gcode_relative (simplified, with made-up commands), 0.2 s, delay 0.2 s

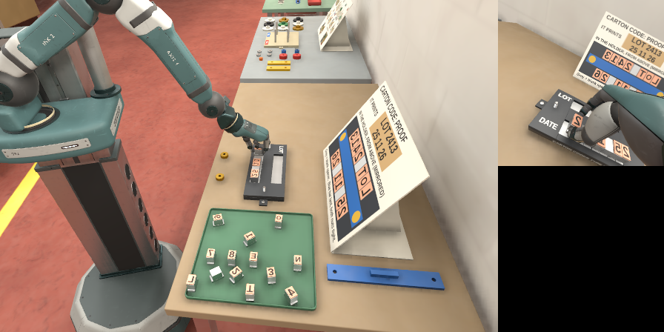R 63 612 55, -25 11 -96, 39 92 0, 11, tips 16 28 125, 15 64 126, 6 44 70. Base. Camera 884 462 671, -77 11 -63, 18 98 -5

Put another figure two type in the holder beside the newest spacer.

G91 G1 X-0.2 Y0.2 Z-0.6 A0.0 B0.0 C0.0 S0.0
